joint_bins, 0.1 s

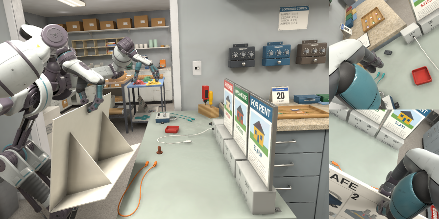R joints 1 85 63 128 87 -99 42, 490 -471 330, -13 1 -99, 98 -17 -13, 0, tips 22 44 152, 30 60 153, 5 62 153. L joints 120 60 -61 127 74 -98 61, 627 220 333, 0 0 -100, -100 0 0, 119, tips 22 14 152, 30 -130 154, 6 -130 154. Torso joints 402. Base. Camera 776 -1280 517, -2 97 -25, 100 1 -5

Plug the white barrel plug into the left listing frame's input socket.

128 128 128 128 128 128 128 0 128 128 128 128 128 128 128 128 128 128 128 128 128 128 128 128 255 128 128 128 128 128 128 128 128 128 128 129 122 128
